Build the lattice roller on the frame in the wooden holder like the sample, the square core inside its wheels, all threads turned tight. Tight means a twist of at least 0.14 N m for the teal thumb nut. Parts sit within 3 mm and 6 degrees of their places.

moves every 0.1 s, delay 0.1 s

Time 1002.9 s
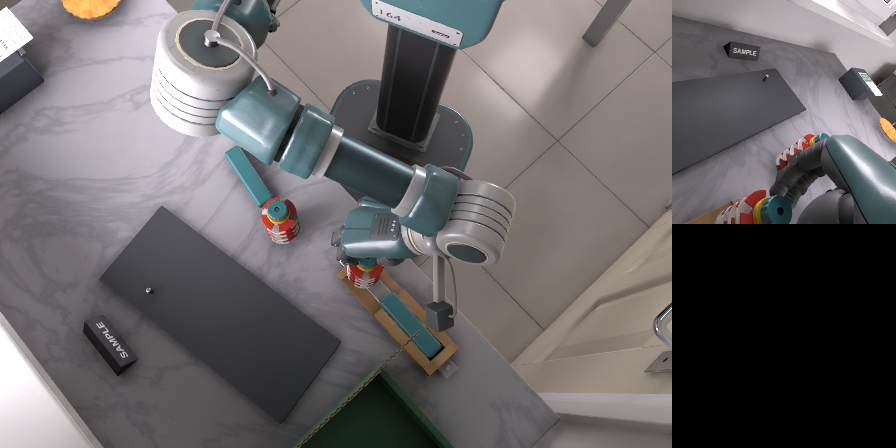C575 R510710295500600499402500520019t515530624i523564625m507564625r490542556l478542551e466645328

R501500501t502507498i500496499m500497499
R501499501500497500500t500502500i500499500m500499500
R501499501500486500500t500499500i500501500m500501500
R501500501500473499500t500499500i499501500m500502500e497480509
R501500501500459499500t500498500i500502500m500502500e493465518
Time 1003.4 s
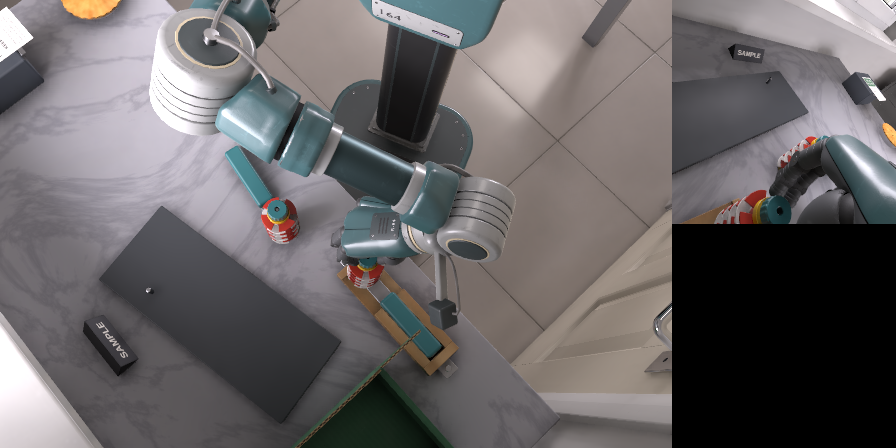C575 R510710295500600500401500512021t515529624i524566625m507564625r490542556l478542551e466644329

R501499501499449500500t500497500i500502500m500503500
R500499501500444500500t500495500i500504500m500505500r500499502l500499501
R500500500500443500500t500495500i500504500m500505500r500499504l501498503
R500500500499443499500m500503500l501498506
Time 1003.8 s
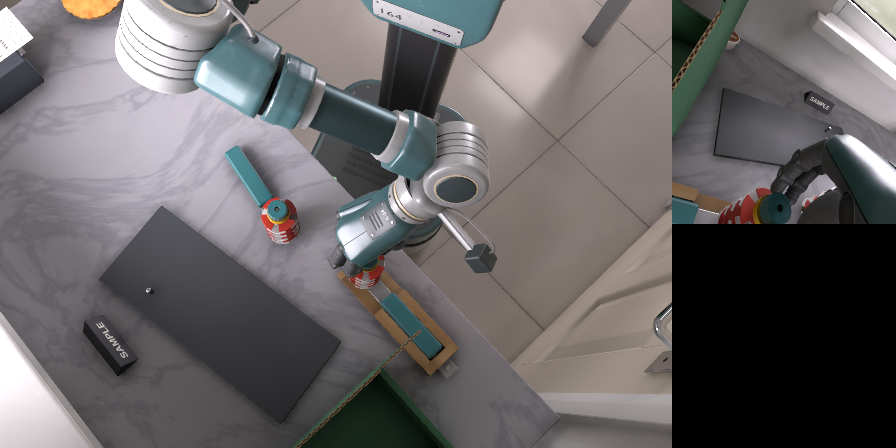C575 R510710295500600500421500439029t515525624i524570626m507569625r490542557l478542551e454635338

R501500501499443499500i500501500r500499506l500499503
R501499501499443500500l500500502
R501499501499444500500r500499505l500500502
R500500500500448499500r500500502
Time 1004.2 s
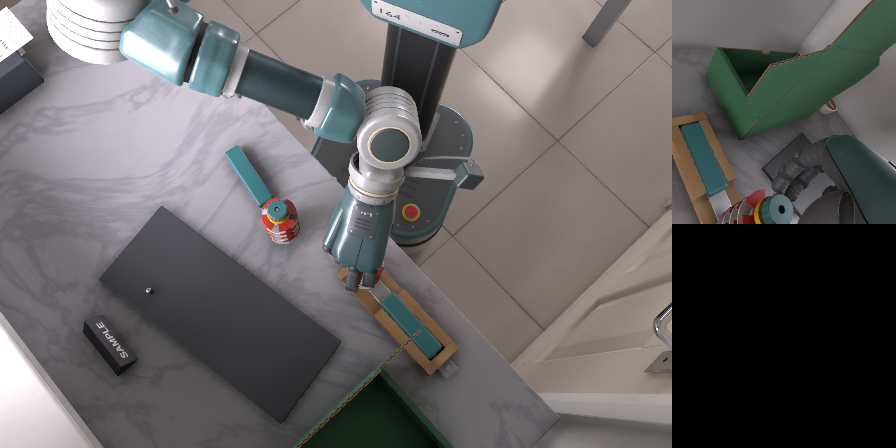C575 R510710295500600500480500402033t515523624i524572626m507571625r490540563l478540556e439638346

R500500499500453499500r500500502
R501500499499457499500l500500502
R501500499499462499500
R500500499499473499500
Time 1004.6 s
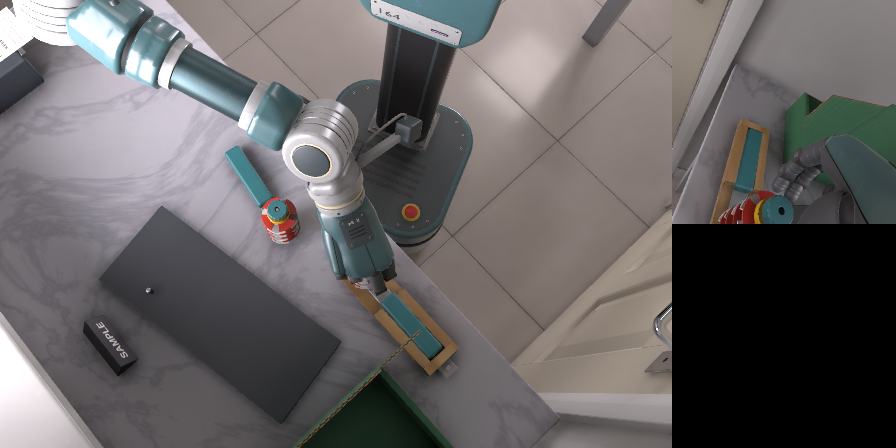C575 R510710295500600500548500412034t515522624i524572626m507571625r490540566l478540558e426646355

R501500499500486500500l501499501
R501500500500496500500
R502500501
hold
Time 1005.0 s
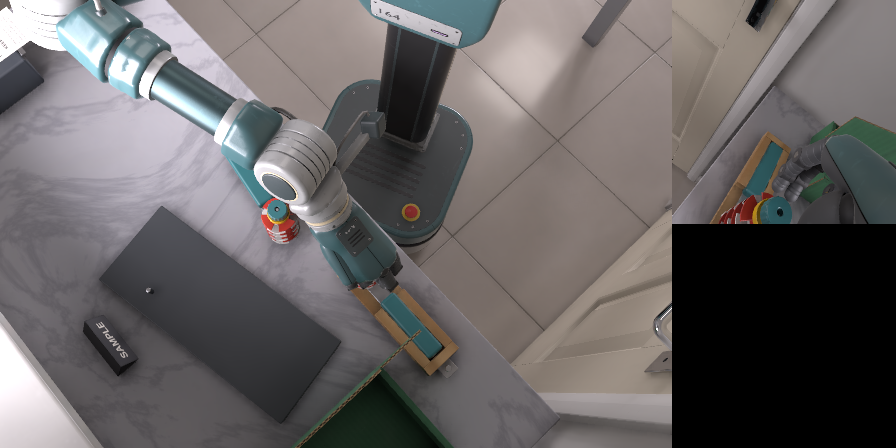C575 R509710294500600500569500427034t515522624i524572626m507571625r490540566l479539560e424650356

Rt500506500i500494500m500495500
R502500500500501500500t500511500i500488500m500490500
Rt500508500i500491500m500492501
Rt500504499i500498499m500499500r500500499l500500499
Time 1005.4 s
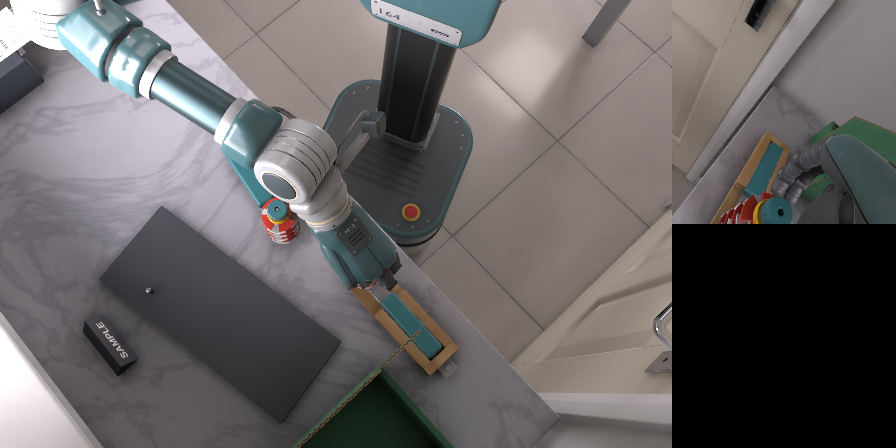C575 R510710294501600500568499427021t515528625i524564626m507565625r490540566l479539560e424650356

R502500501500507501500t501508497i499499498m499499498r500500497l500500498
R502501501501519501500t501512496i499497498m499497497l501500497
R502501501501532500500t501510497r500500497
R502500501500541500500i499495499m500495499r500500497l501501497
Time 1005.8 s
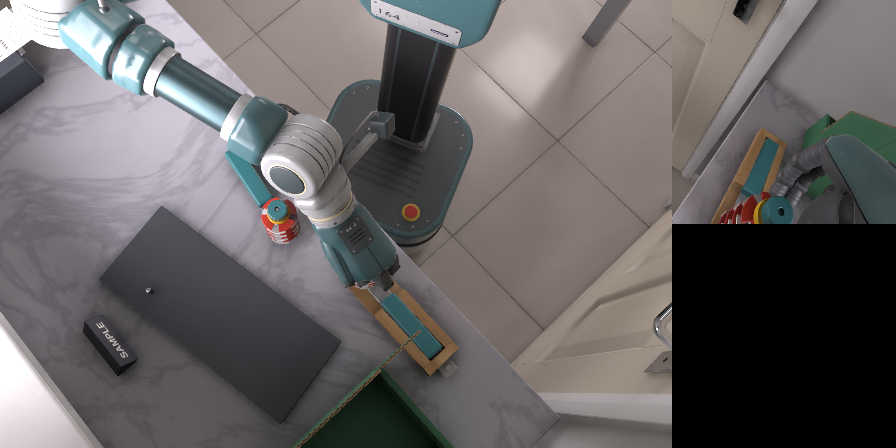C575 R510710294500600500559500419020t514530624i524564625m506565624r490540564l479539558e425648356

R502500501500547501500t502509498r500500497
R502500500501552501500i499494499r500500497l500500498
R502500501501555500500r500500497l500500498
R502501501501557500500
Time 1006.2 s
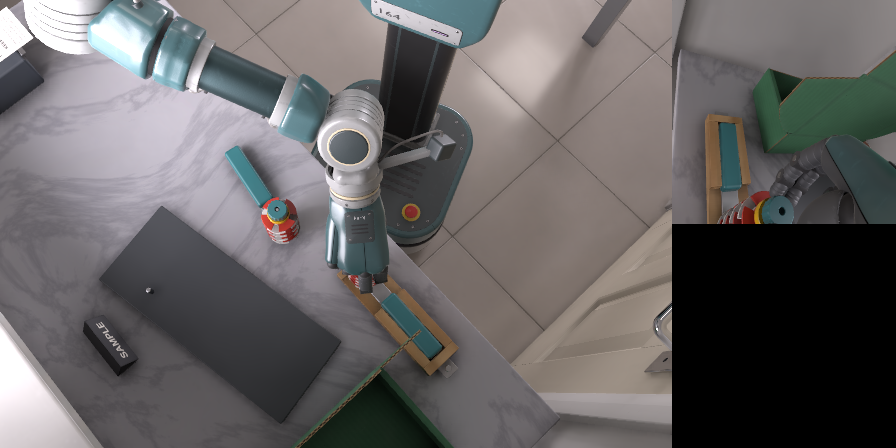C575 R510710294500600500498500400019t514530624i524564625m506565625r490540560l479540555e435641349

R502501501501558501500r500501497l500501498
R502501501501558501500
R502501502501557501500
R502501502502557501500r499501499l500501499e541500482
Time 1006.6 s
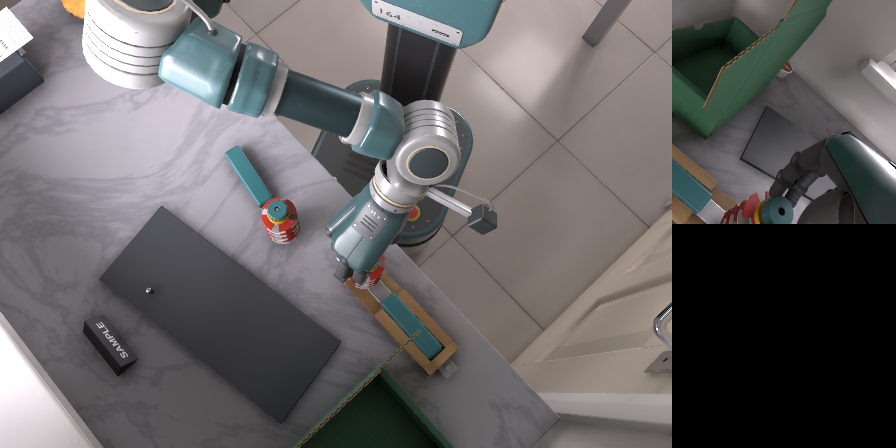C575 R510710294501600499426500432019t514530624i524564625m506565625r490541557l479540552e453638337

R502501502502555501500e532509483
R502500502501548500500e516528482
R501501502501536500500r500502499e505532485
R501501502501520500500
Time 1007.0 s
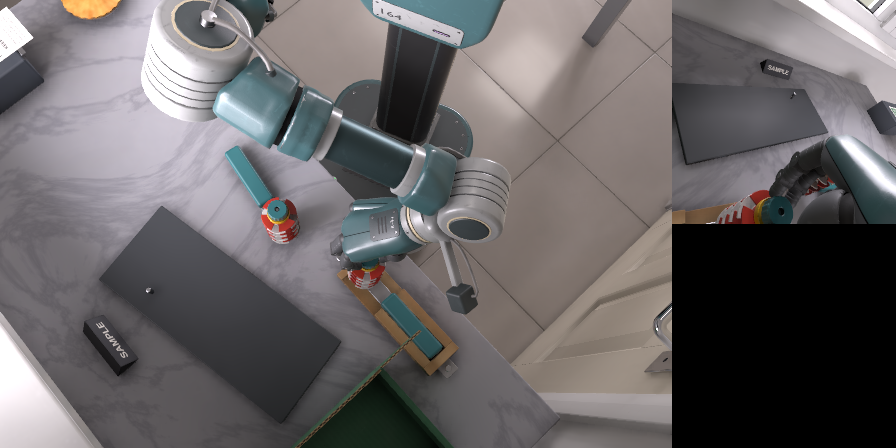C575 R510710294500600499400500502019t515530624i524564625m506564625r490541556l478541551e465642330

R502501502500507500500
hold
hold
R500500501t501507498i499497499m500497499
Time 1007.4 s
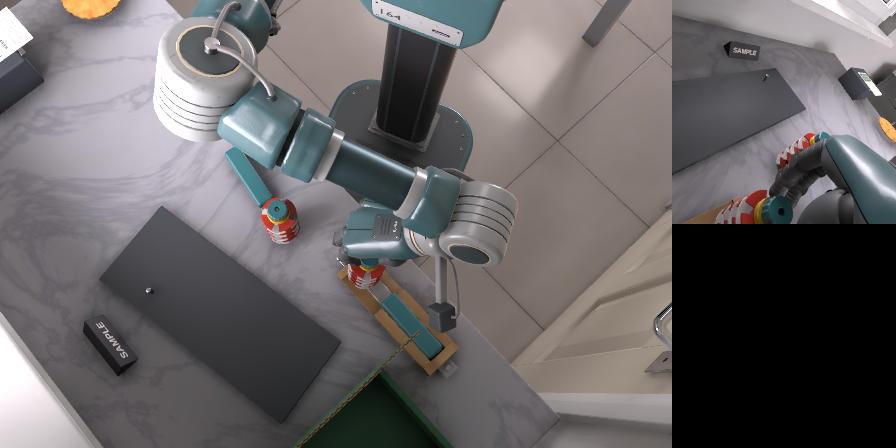C575 R510710295499600499402499520019t515530624i524564625m506564625r490543556l478541551e466647328

R500499501500497499500t500502500i500499500m500499500
R501499501500486499500t500499500i500501500m500501500
R501499501500473500500t500499500i500501500m500502500e496480509
R501500501500459500500t500498500i500502500m500502500e494466517
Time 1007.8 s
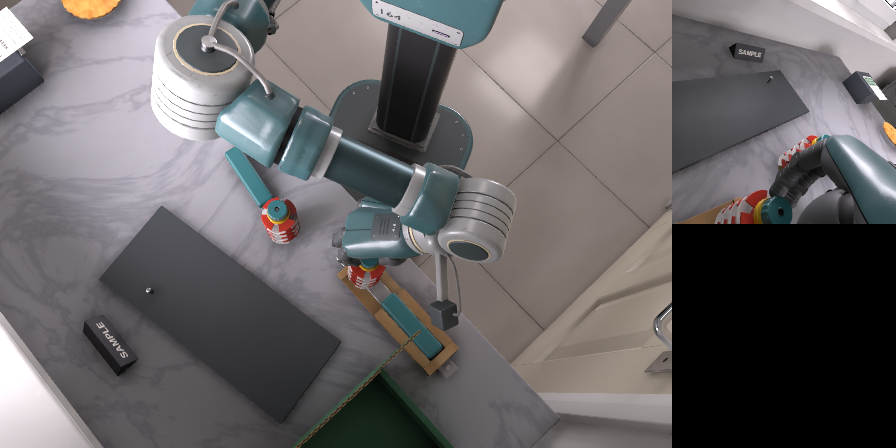C575 R510710295500600500400500507021t515529624i524566625m506565625r490543556l478541551e465643329

R501500500500449500500t500497500i500502500m500503500
R500499501500444499500t500495500i500505500m500505500r500499502l500499502
R499499500500444499500r500498504
R499500501499444499500t500497500r500497505l501498505
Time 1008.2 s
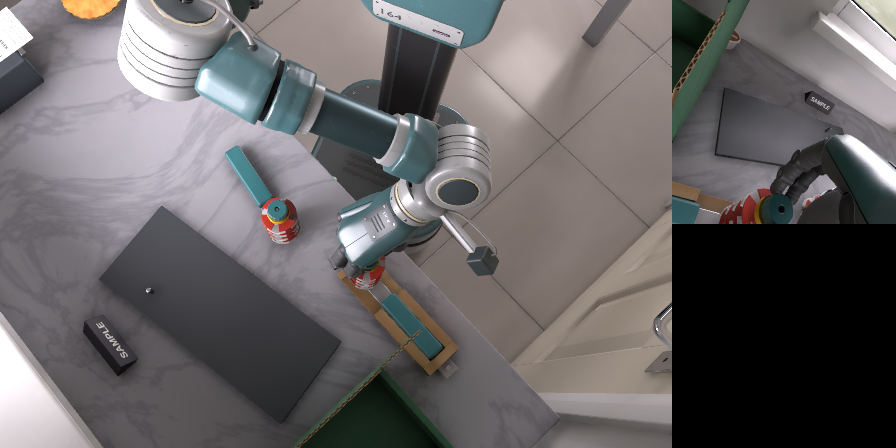C575 R510710294500600500421500439030t515525624i524570626m506570625r490542557l478541552e454637337

R501500501499444500500r500499506l501499503
R501500501499443500500
R501499500499444500500r500500504l500500502
R501500500499448499500r500500502
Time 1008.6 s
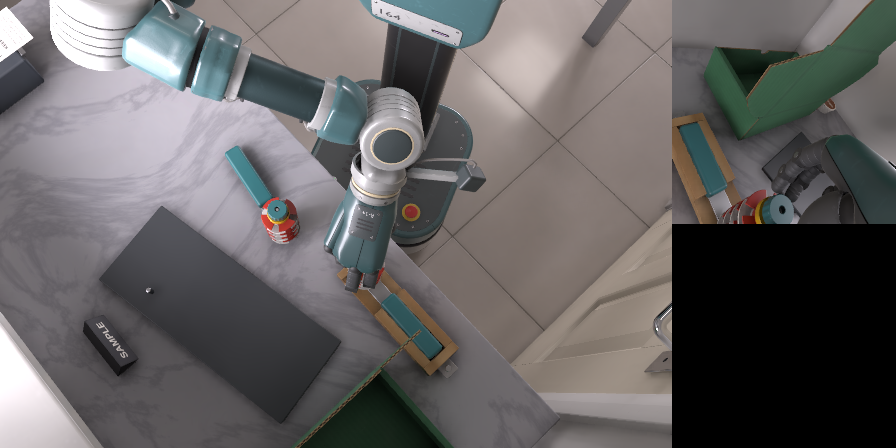C575 R510710294500600500489500401033t515523624i524571625m506571625r490541563l479540556e434642348

R501500500500453499500r500500502
R501500499500458499500l500500502
R501499499500462499500
R501500499499472499500
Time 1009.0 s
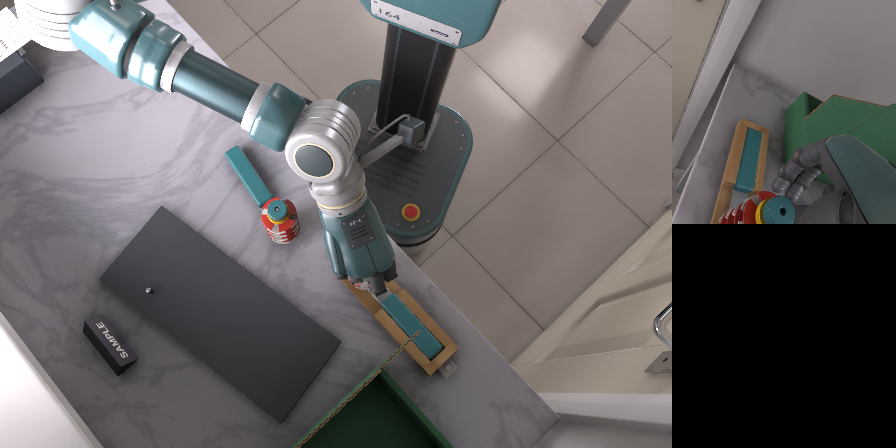C575 R510710294500600500552500415033t515523624i524571625m506571625r490540566l478539558e425649355

hold
hold
R501499501500500500500
hold
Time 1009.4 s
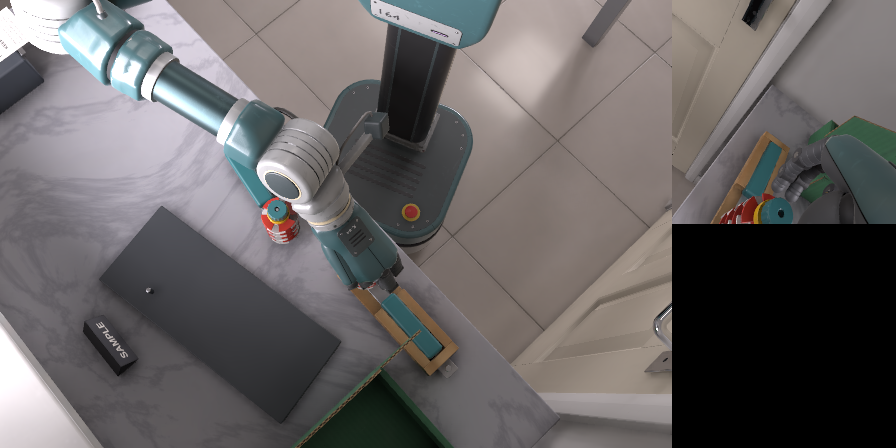C575 R510710294501600500567499426033t515523624i524571625m506571625r490540566l478539559e424651356

hold
R501501500t500505500i500494500m500495500
R501501500500501501500t500511500i500489500m500489500
R501500500t500504500i500496500m500497500
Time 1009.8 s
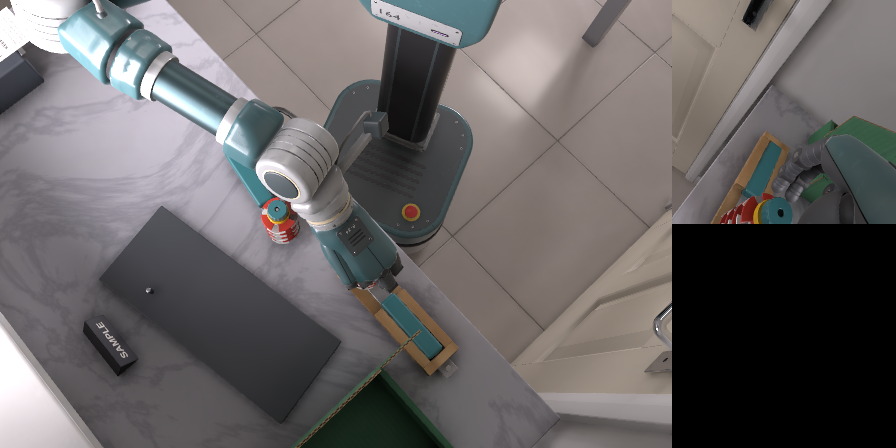C575 R510710294501600500567499426031t515524624i524570626m506570625r490540566l478539559e424652356

R501499500500503500500t500505499i499497499m500498499r500500499
R501500501501513500500t501509497i499497498m500497498r500500497l501500498e503490500
R502501501501525500500t501511497i499495498m500496498
R503500501500537501500t501505499i500497499m500497499r500500497l501501497e512489490
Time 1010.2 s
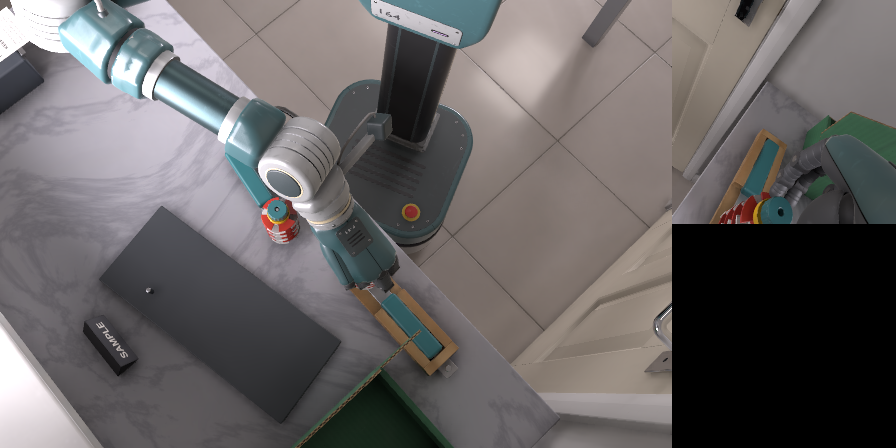C575 R509710294500600501557500418020t514530624i524564625m506565625r490541564l479539558e426648355

R503500501500545501500t501505499r500500497
R502500501500551500500t502507498i499497499m500497499l500500498
R502500501501554500500t502508498i499496499m500496499r500500497l500500498
R502500501501556501500t502509498l500500498e546483469
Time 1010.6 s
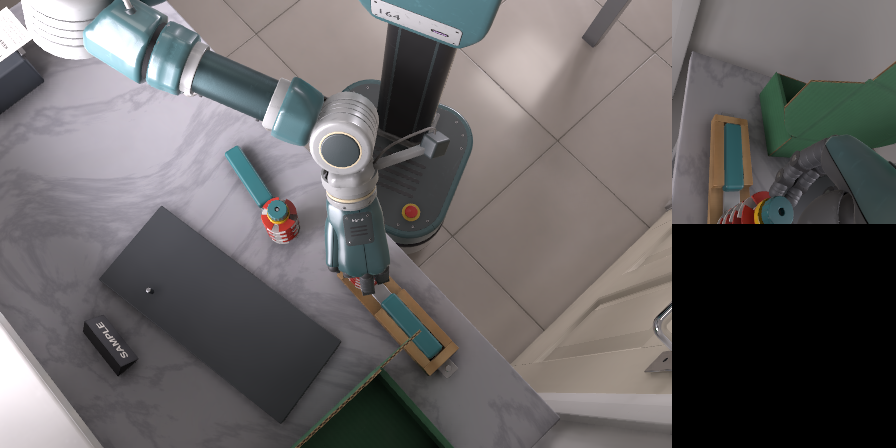C575 R510710294501600500495500400019t514530624i524564625m506565625r490540561l479540555e436643346

R502500500501557501500t502508498r500501497l500501498
R502501501501558501500l500501498
R501500501501558501500t502509498i499495499m500495499r500501498l500501498
R501501501501557501500e544497481
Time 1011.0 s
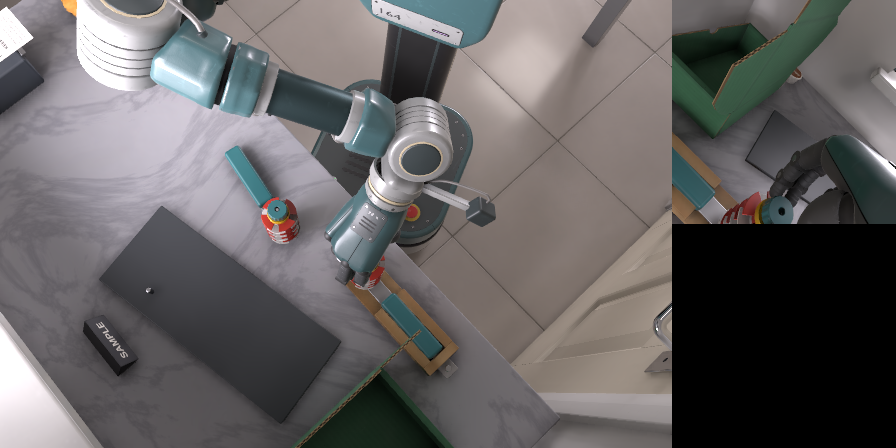C575 R510710294501600499425500434019t514530624i524564625m506565625r490541558l478541553e455640335

R502501502501556501500e540496486
R502500502501550501500r499501499l500501499e525514485
R502500502501541500500e511525485
R500501501501526500500
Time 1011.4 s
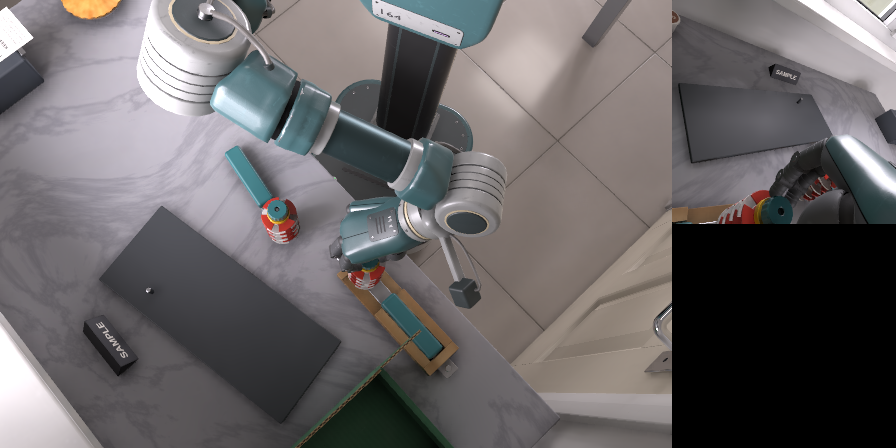C575 R510710294500600500400500503019t515530624i524564625m506565625r490542557l478542551e466644329

R500501501500512500500
hold
hold
hold
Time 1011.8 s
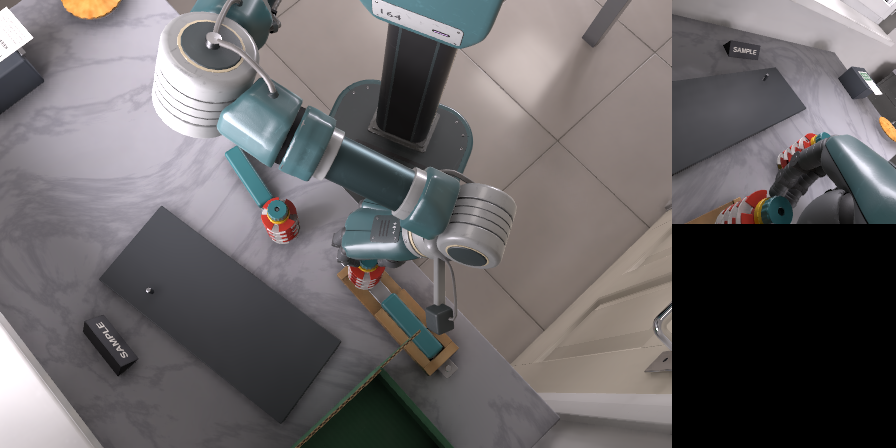C575 R510710294500600500402500520019t515530624i524564625m506564625r490542556l478542551e466645328

R501500501500499500500t501509498r500501499
R501500501500496500500t501504499i500498499m500498499
R501500501500486500500t500499500i500501500m500501500r500499500
R501500501500474500500r500499501e494486508
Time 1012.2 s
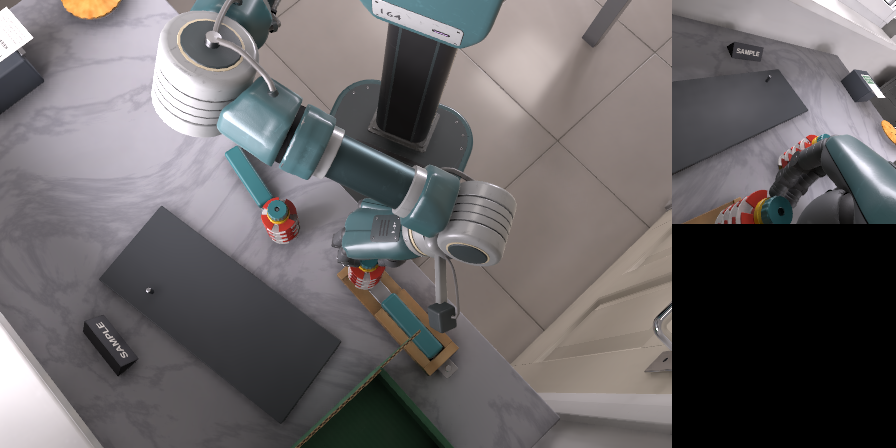C575 R510710294500600500401500512020t516529624i524565625m506565625r490543556l478542551e466645328

R501500501499460500500t499498500i500502500m500502500e493468517
R501499501500449500500t499498500i500502500m500502500e485468521
R500499501500445500500t499496500i500504500m500504500
R499500500500444499500t500495500i500504500m500504500r500500502l500498503e457503518
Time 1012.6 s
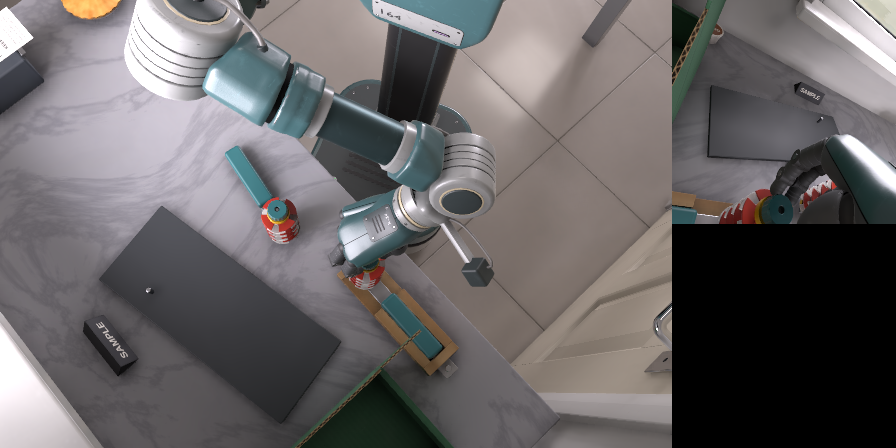C575 R510710294500600500410500457025t515527624i524567625m506567625r490542556l478542551e463635334

R500500500500444499500i500504500r500499506l501497505
R500499501499444499500i500502500m500502500l500499503
R501499501499444499500r500499503l501499505
R501500501499445500500r500500502l501499504
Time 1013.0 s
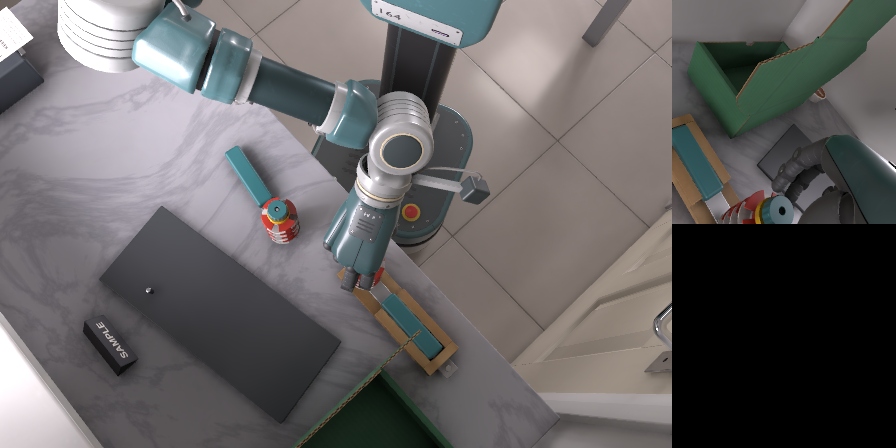C575 R510710294500600500468500405033t515523624i524571625m506571625r490541562l478540555e445637342

R501500500499448500500r500500502
R501500500499452499500r500500502e469517524
R500499499500457499500r500500502l500500501
R500500499500463499500r500500502
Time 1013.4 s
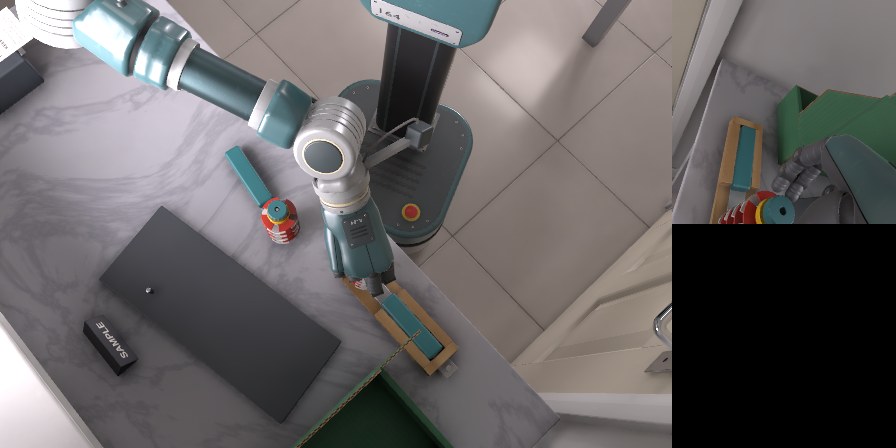C575 R510711294500600500546501411033t515523624i524571625m506571625r490540564l479539559e427645355

R501499498499474499500
R501500499499488499500
R501500500500497500500
hold
